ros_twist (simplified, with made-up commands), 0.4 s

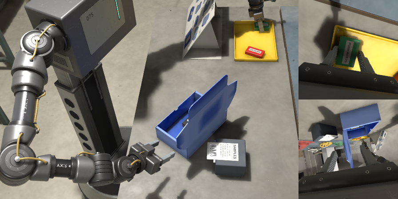R 482 -203 179, 16 87 -47, -98 18 0, 65. L 458 777 22, 25 12 -96, 44 -90 0, 55. Base. Camera 933 -772 1259, -43 51 -75, 83 55 -11

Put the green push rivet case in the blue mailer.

right_twist: {linear: {x: 0.000, y: 0.000, z: 0.000}, angular: {x: 0.00, y: 0.00, z: 0.00}}
right_gripper: {position: 0.065}
left_twist: {linear: {x: 0.000, y: 0.001, z: -0.002}, angular: {x: 0.00, y: 0.00, z: 0.00}}
left_gripper: {position: 0.049}
cmd_vel: {linear: {x: 0.000, y: 0.000}, angular: {z: 0.000}}
